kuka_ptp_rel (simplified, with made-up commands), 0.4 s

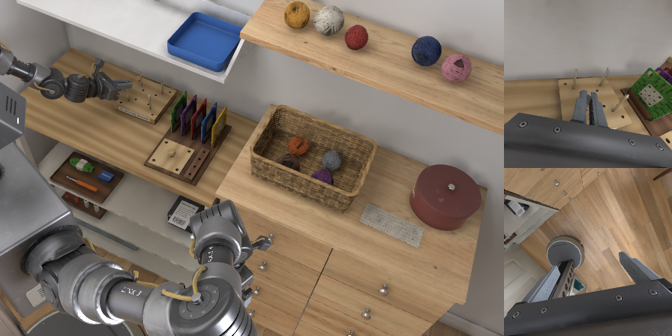R joints -13 127 16 140 -61 22 156, 328 -413 338, 0 0 -100, 0 -100 0, 110. L joints 64 62 -109 91 19 -29 -90, 652 465 112, 90 0 -44, 0 -100 0, 7. Torso joints 854. Base. Camera -32 -734 1415, 47 39 -79, 72 -68 9

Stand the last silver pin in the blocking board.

R: PTP_REL {A1 -0.62, A2 0.39, A3 0.34, A4 -0.31, A5 0.27, A6 0.05, A7 0.14}
L: PTP_REL {A1 -3.21, A2 -2.74, A3 -0.15, A4 -4.93, A5 2.73, A6 1.89, A7 0.33}
L: GRIP(0.0)
